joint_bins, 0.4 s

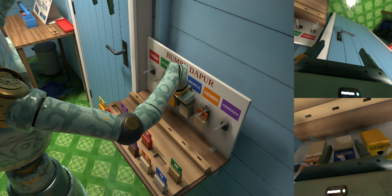R joints 65 32 -54 68 80 -96 56, 640 -283 124, 33 -1 -94, 0 100 -1, 71. L joints 131 25 -104 79 150 -122 102, 522 164 445, 18 14 -97, -16 98 11, 110. Torso joints 381. Base. Camera 98 -777 780, 44 63 -64, 82 -57 0

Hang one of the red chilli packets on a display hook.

113 152 128 179 137 115 158 165 128 128 128 128 128 128 128 255 128 128 128 128
